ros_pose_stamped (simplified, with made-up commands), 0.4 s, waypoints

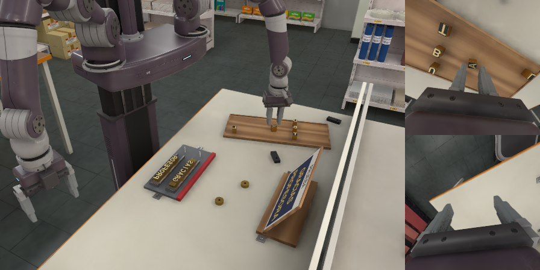R 293 -521 173, -1 1 -100, 0 100 1, 94. L 376 305 50, -1 0 -100, -68 -73 1, 29. Base. Camera 945 -686 751, -57 59 -57, 73 69 -2
right_pose: {position: {x: 0.2934, y: -0.5208, z: 0.1734}, orientation: {x: 0.000, y: -1.000, z: -0.003, w: 0.003}}
right_gripper: {position: 0.0940}
left_pose: {position: {x: 0.3760, y: 0.3045, z: 0.0501}, orientation: {x: 0.931, y: -0.365, z: -0.005, w: 0.004}}
left_gripper: {position: 0.0289}
base: {forward: 0.0000, left: 0.0000, turn_left: 0.000}

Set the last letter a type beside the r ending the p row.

right_pose: {position: {x: 0.2935, y: -0.5209, z: 0.1732}, orientation: {x: 0.000, y: -1.000, z: -0.003, w: 0.003}}
left_pose: {position: {x: 0.3768, y: 0.3055, z: 0.0312}, orientation: {x: 0.931, y: -0.365, z: -0.004, w: 0.003}}
